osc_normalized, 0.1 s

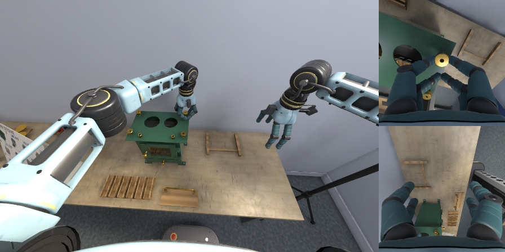R 456 -270 382, -1 2 -100, -100 -1 1, 101, tips 19 -59 131, 19 59 131, -19 59 131, -19 -59 131. L 596 46 308, 1 1 -100, 34 -94 -1, 18, tips 19 17 131, 19 -17 131, -19 -8 128, -19 5 127. Base. Camera 132 3 782, 64 4 -77, 6 -100 0

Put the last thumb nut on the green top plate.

[0.000, 0.000, 0.000, 0.000, 0.000, 0.000, -0.82, 0.000, 0.000, 0.000, 0.000, 0.000, 0.000, 0.000, 0.000, 0.000, 0.000, 0.000, 0.000, 0.000, -0.001, -0.016, 0.000, 0.000, 0.000, 0.95, 0.000, 0.000, 0.000, 0.000, 0.000, 0.000, 0.000, 0.000, 0.000, 0.000, 0.000, 0.000, 0.000, 0.000, 0.000]
